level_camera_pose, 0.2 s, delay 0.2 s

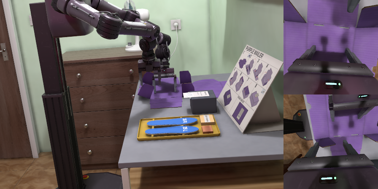R 3 473 1779, -1 99 15, 100 2 -6, 82. L 78 550 1866, -2 94 -35, -100 0 6, 100. Base. Camera 567, -3 29 96, 100 9 0
R501618695499599515600502494082 L520638716498594465400500506100 B500500500

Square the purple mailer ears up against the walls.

R513619694500599511600501494080 L520641717498594465400500506100
